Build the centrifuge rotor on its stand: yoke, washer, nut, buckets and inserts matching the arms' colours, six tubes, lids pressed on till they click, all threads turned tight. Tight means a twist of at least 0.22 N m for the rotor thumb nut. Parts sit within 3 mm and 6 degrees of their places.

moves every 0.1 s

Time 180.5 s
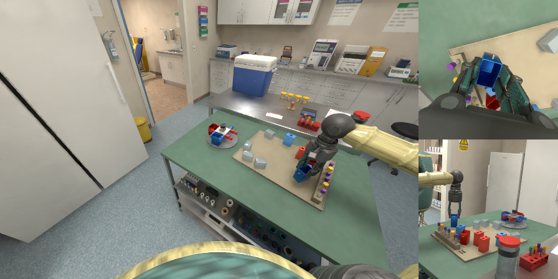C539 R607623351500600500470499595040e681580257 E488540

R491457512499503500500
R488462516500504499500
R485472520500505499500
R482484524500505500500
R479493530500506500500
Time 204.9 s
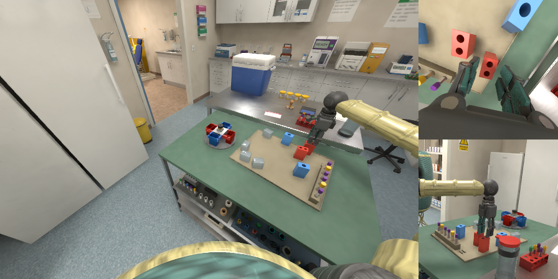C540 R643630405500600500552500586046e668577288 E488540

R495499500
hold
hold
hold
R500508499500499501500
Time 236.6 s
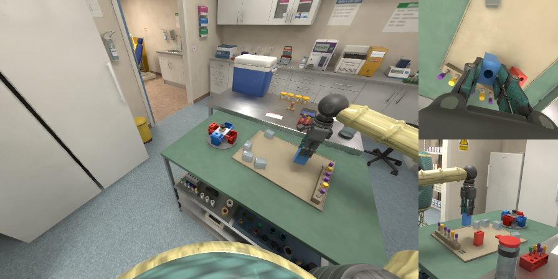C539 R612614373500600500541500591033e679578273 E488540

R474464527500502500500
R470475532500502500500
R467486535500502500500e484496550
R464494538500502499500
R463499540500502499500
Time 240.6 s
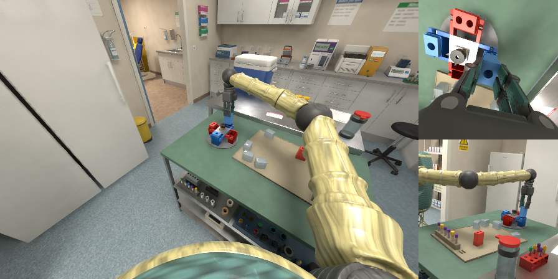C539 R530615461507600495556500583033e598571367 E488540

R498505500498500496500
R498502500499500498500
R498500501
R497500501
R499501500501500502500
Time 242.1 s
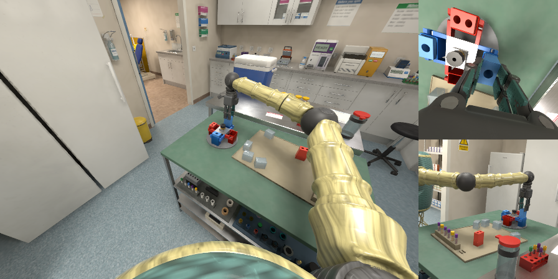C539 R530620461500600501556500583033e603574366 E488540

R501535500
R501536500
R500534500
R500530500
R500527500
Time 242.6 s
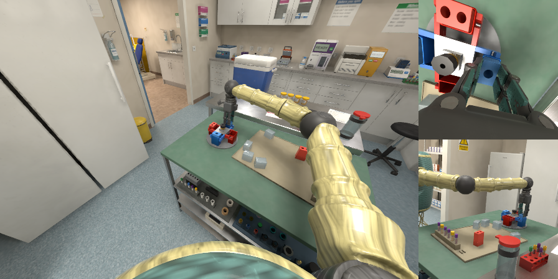C539 R530631461500600500556500583033e604578366 E488540

R500523500
R501520500
hold
R501516500
hold
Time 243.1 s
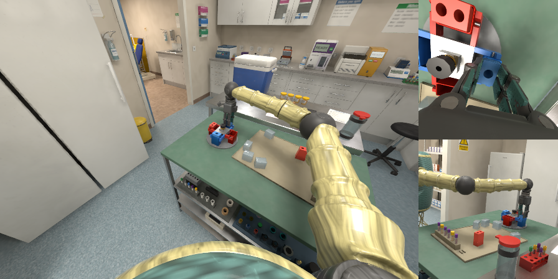C539 R531633461500600500556500583033e604579366 E488540

hold
hold
R501508500
R501501500
R501500500
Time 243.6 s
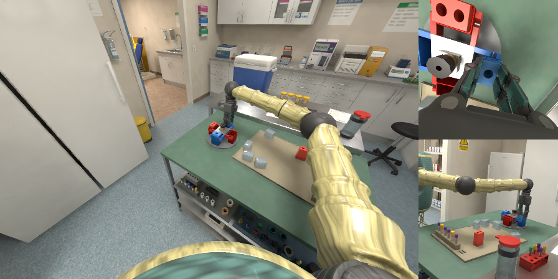C539 R531632460499600500556501583033e604579365 E488540

R500500500500500499510
hold
hold
Re499503500
hold
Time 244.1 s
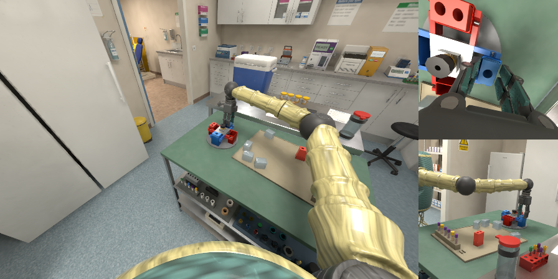C539 R531633460500600500556500583043e604580365 E488540

hold
R499500499
R500493500
R500486499
R502478498
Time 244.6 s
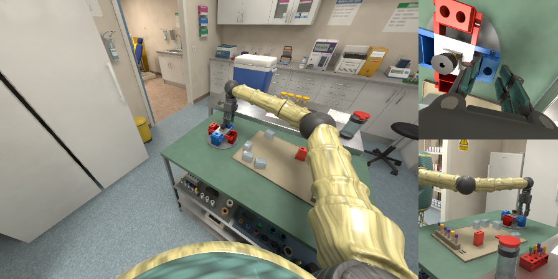C539 R531630460500600500556500583043e604579365 E488540

R505474496
R509480494
R513490491
R519496488
R523498485500499500500
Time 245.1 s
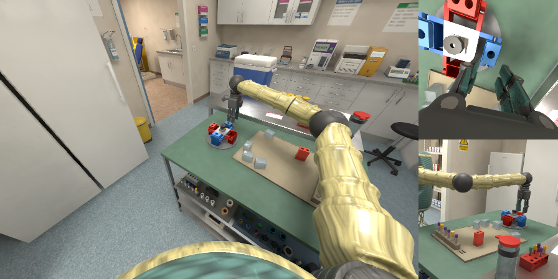C539 R538622456500600500556500583043e610575362 E488540

R528499481e529505485
R532499479499499500503
R537500476
R541501474500499500500
R544499472500499500500
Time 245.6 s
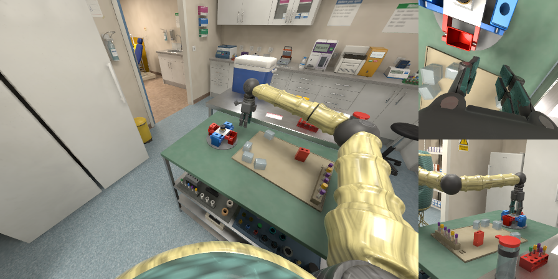C539 R558624443500600501554499584046e629578351 E488540

R546499470499499500500
R546499469499499500500e538504466
R547500470
R547500470499499500500
R547498470
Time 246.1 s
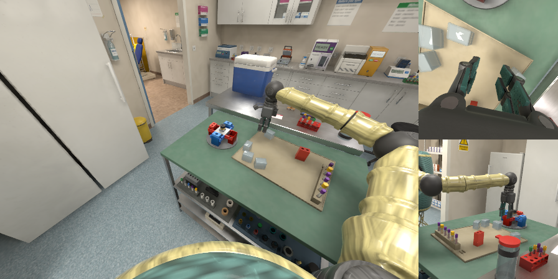C539 R583622427500600500553500585046e649577332 E488540

R546499469499499500500
R546499470
R547500470500499500500
R546499470
R544499471499499500500
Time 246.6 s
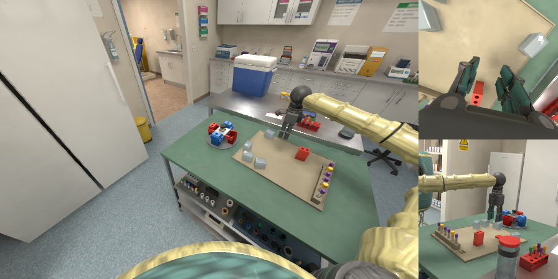C539 R608623411500600501551500586046e665577309 E488540

R542499473499499500500
R537501476
R533503478500499499500
R528507481
R524509484
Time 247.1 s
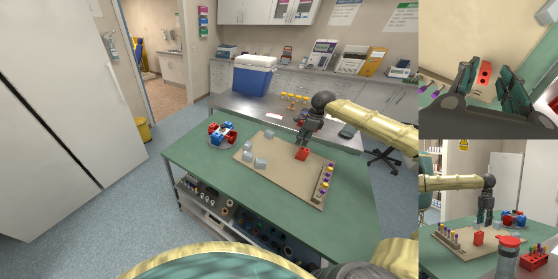C539 R627625400500600500550500587046e674577291 E488540

R519510487
R514510490
R509509493
R505507495
hold
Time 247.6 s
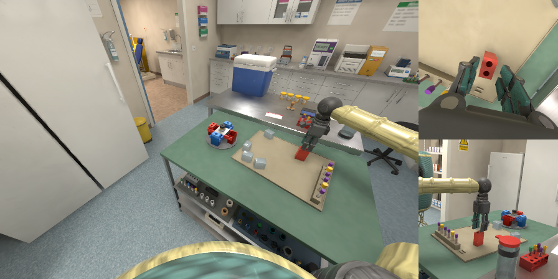C539 R633630396500600500550500587046e675578284 E488540

hold
R497498499500499500500
hold
R497499499500500500500
hold
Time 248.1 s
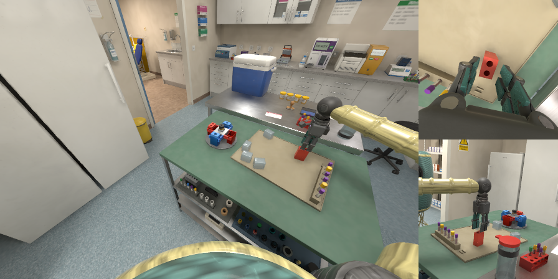C539 R631630395500600500549500587046e673578283 E488540

R498501500
R498507500500499500500
R498512499
R498514499500499500500
R499511500
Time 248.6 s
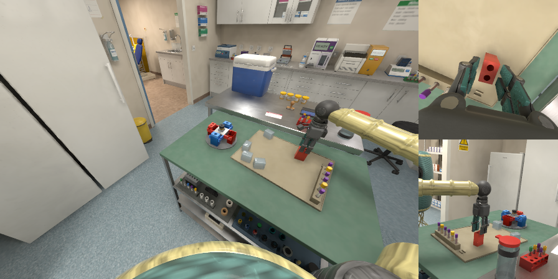C539 R631635395500600500548500588046e674578283 E488540

R500506500
hold
hold
R500501499
hold
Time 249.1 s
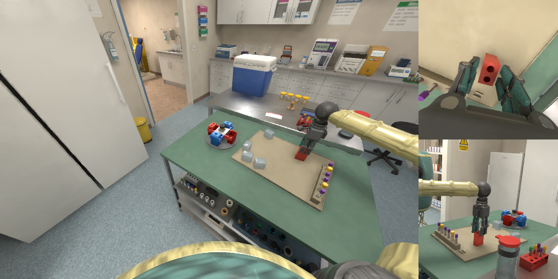C539 R632636395500600500548500588046e675578284 E488540

R500502500
hold
hold
hold
R500500499
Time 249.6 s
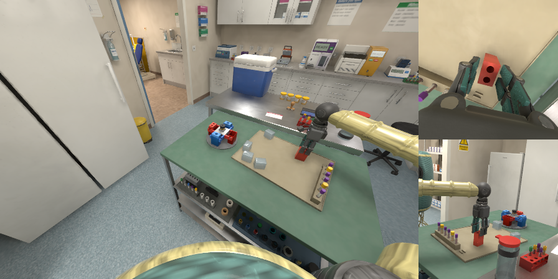C539 R633636396500600500548500588046e675578284 E488540

R500500499500500500471
hold
hold
hold
R499498500
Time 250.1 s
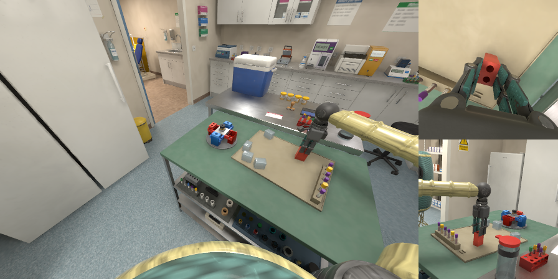C539 R633636395500600500548500588033e675578283 E488540

R497493501500499499500
R494485501500498499500
R490473503500496500500
R485462505500495500500
R480456507500493500500
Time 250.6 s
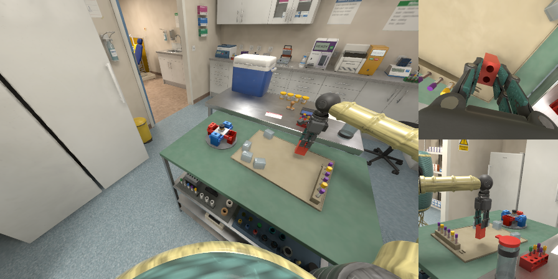C539 R627624397500600500542500591033e672577286 E488540

R475457508500491500500e494498519
R470466509500489500500e493499522
R466476511500487500500e491499524
R462488514500484500500
R458497515500483500500
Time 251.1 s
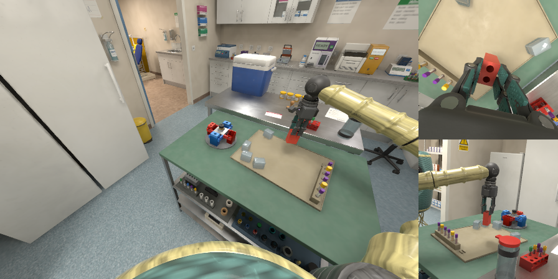C540 R610610403500600500519500598033e667575299 E488540

R456500516500482500500
R455500517500481500500
R456501518500481500500
R457501518500481500500e482501530
R458501518500481501500e480503531
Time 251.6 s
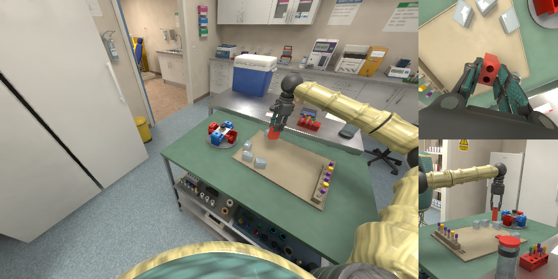C539 R588609413501600500484500599033e661574317 E488540

R458501517500480501500
R459502517500480501500
R456500517501481500500
R453498517501481500500
R453498516500481500500e471499531
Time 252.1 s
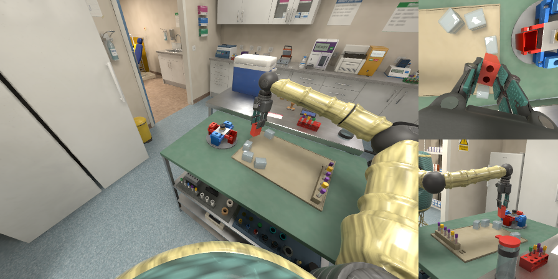C539 R565610422500600500449500586033e647573334 E488540

R455499516500481500500e471502530
R459500516500482500500
R463500514501484500500
R466501512501486500500
R470498510500487501500
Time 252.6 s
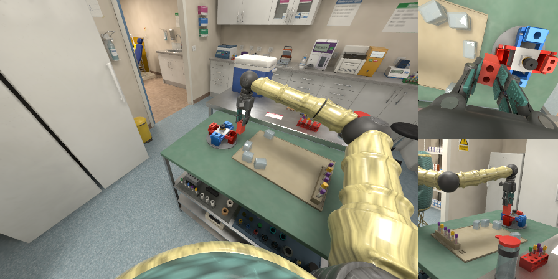C539 R545611430500600500426500567033e632574348 E488540

R475499509500489501500
R480500507500492500500
R484501505501494500500
R489502503501495500500
R493503501500497500500
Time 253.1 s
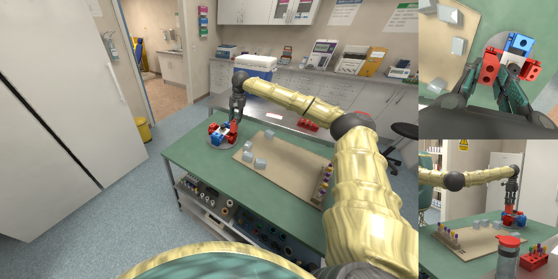C539 R536612433500600500417500556033e625573354 E488540

R497503501
R499503500
Re499505501
R500500499
hold
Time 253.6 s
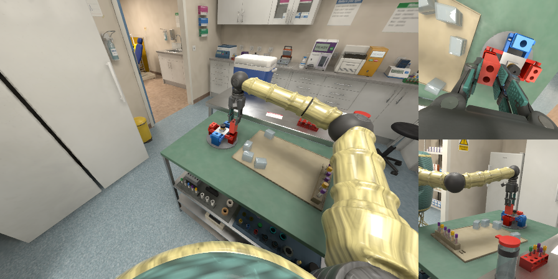C539 R536612433500600500417500556033e624574354 E488540

R499500500
hold
hold
hold
hold
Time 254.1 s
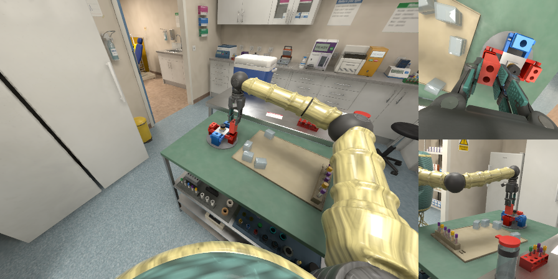C539 R535613433500600500417500556033e624574354 E488540

hold
R499498500
hold
hold
R500499499
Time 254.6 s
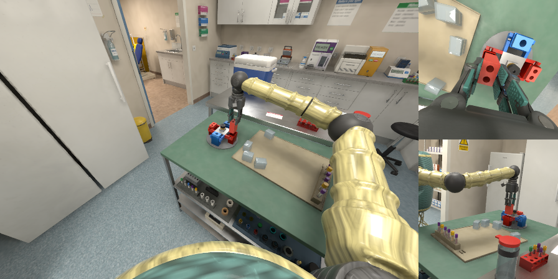C539 R535612433500600500417500556033e624574354 E488540

hold
hold
R499503498503499498500
R498507496505499495500
R497509495505500495500
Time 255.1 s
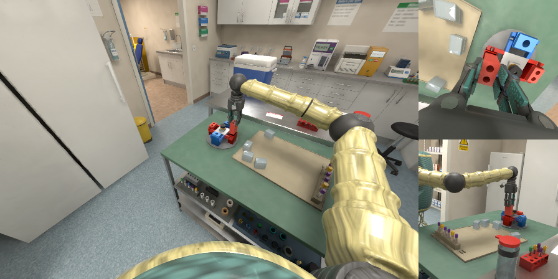C539 R535615432504600505417501555033e624574354 E488540

R497508496505500496500
R498506497
R498503498502500499500
R498501498
R498500497500500500500
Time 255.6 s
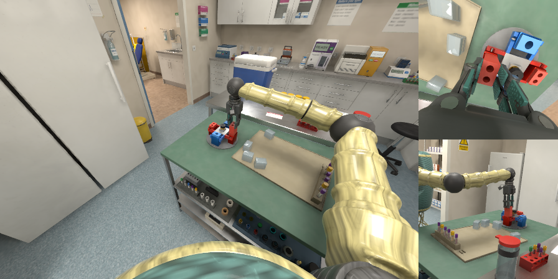C539 R534617431507599509417501556033e625574353 E488540

R499501499498500501500
R501503501496500503500
R502506503494500504500
R502506504494500504500
R501506502496500502500
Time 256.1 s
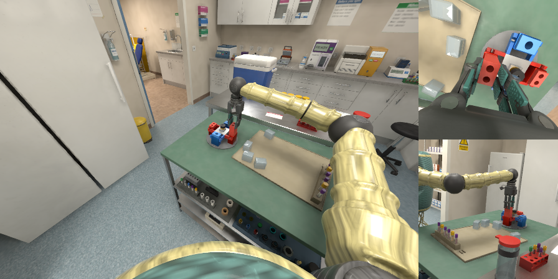C539 R535618433502600501417501556033e624576354 E488540

R500505501
hold
hold
R500513501499500501500
R500522501
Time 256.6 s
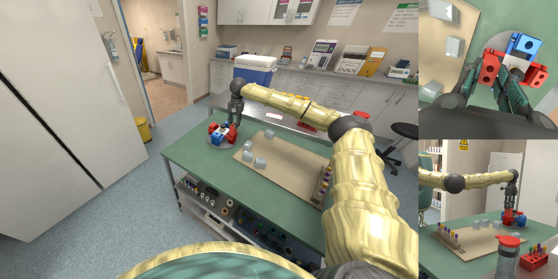C539 R535620433501600501417501556033e624576355 E488540

R501529501
R501533501
R500534501e500515500
R500532501499500500500e501516499
R500528500
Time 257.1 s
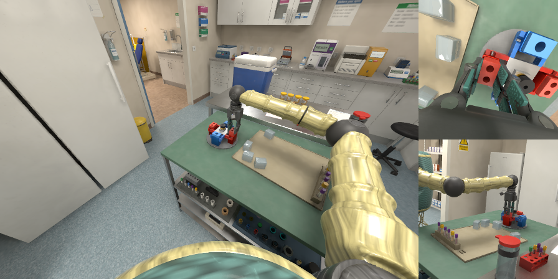C539 R535630433501600500417501556033e624580354 E488540

R500526500
R500522500
R500519500
hold
hold
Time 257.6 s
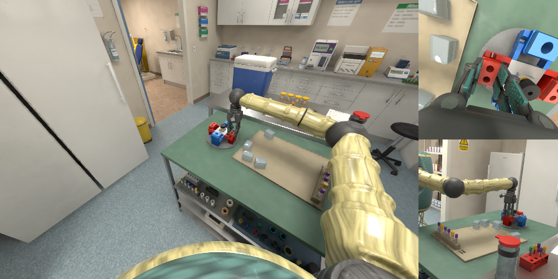C539 R535633434501600500417500556033e625582354 E488540

hold
R500507500
R500501500
R500500500
R500500500500500500510
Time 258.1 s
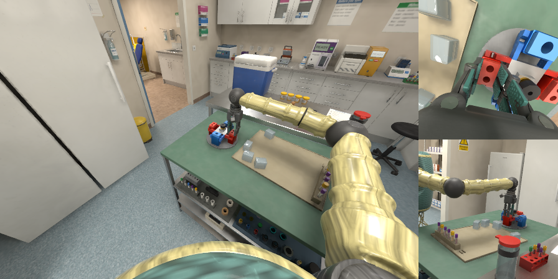C539 R535633433501600500417501556033e625581354 E488540

hold
hold
R500499500
hold
hold
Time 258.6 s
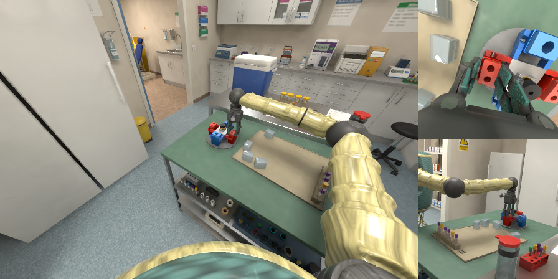C539 R536633433501600500417501556043e625581354 E488540

R499499500
R499493500
R499487499
R500486499
R501489499
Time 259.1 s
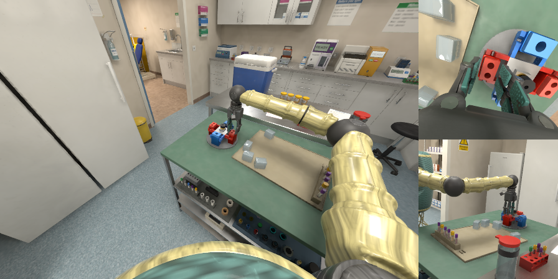C539 R536628433501600500417501556043e625579354 E488540

R504493498500501500500
R508497495500502500500
R514499492500503500500
R518500490500504500500
R523500487500505500500
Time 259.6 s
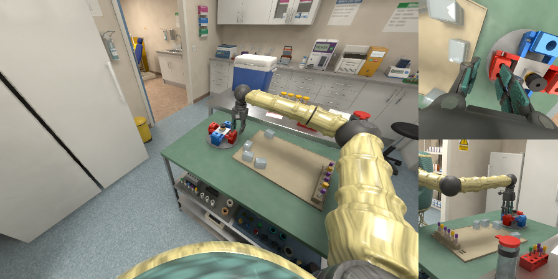C539 R543627429501600500420501560043e630578350 E488540

R527500485500506500492
R532499482500507500500
R537499480500508500487
R542499477499510500500
R545500475499510500497
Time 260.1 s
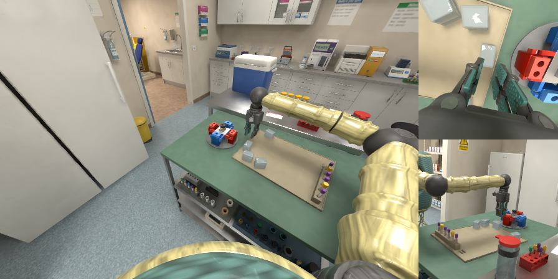C539 R562627419501600500430501572027e645578336 E488540

R547500474500510500500
R549500473500511500500
R549499473499511500500
R548499474499511500500
R548499474500511500500
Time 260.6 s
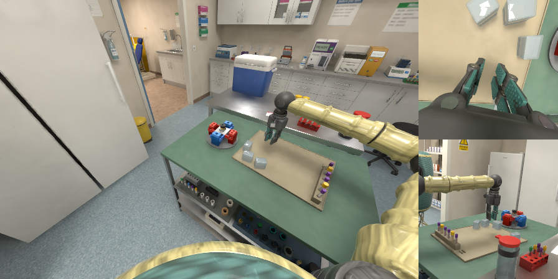C539 R589627405500600500446500584026e662577314 E488540

R549499473500511500500
R549499473500510500500
R548500474499510499500
R548500474499511499500
R548499474500511500500
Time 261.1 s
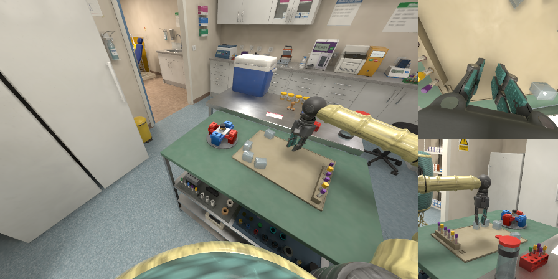C539 R615628391500600500464500593026e674577290 E488540

R549498473500511500500
R548499473500510500500e511500457
R545500475500510499500
R542499476500510499500
R538499478499509500500
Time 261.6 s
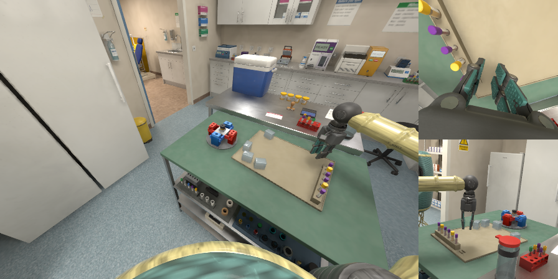C539 R640628377500600500482500598026e679579266 E488540

R534499480500507500500
R528500484500506499500
R523500486500506499500
R517501489500505499500
R513502490500503499500
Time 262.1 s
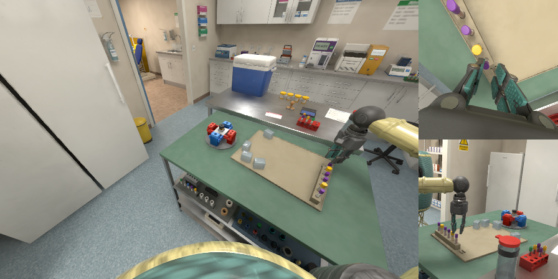C539 R652630370500600500493500600026e678580253 E488540

R507502493500502500500
R503502496
R500501498500501499500
hold
hold
